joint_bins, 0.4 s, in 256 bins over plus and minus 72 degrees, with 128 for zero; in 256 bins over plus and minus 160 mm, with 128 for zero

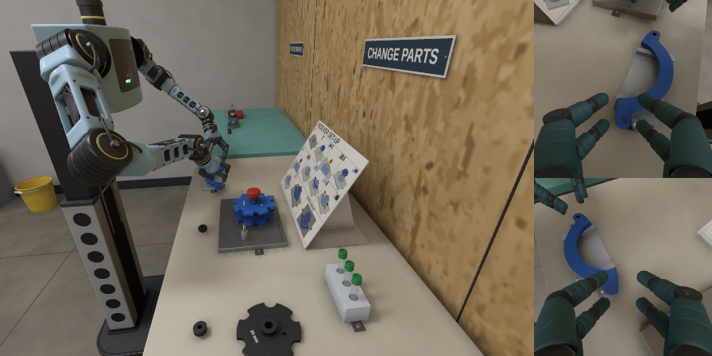R joints 24 47 -70 117 36 -39 94, 369 -26 940, 30 59 -75, 89 -45 0, 33, tips 19 -25 131, 19 24 131, -19 24 131, -19 -24 131. L joints -1 69 -41 110 -88 32 -151, 360 203 919, 23 -62 -75, -94 -35 0, 33, tips 19 25 131, 19 -25 131, -19 -25 132, -19 24 131. Torso joints 871. Base. Camera 436 -978 1378, 11 89 -44, 99 -13 -1

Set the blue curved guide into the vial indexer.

128 124 126 122 129 130 123 74 128 128 128 128 128 128 128 128 128 128 128 128 128 128 128 128 128 128 128 75 128 128 128 128 128 128 128 128 128 128 128 128 128 128 128 128
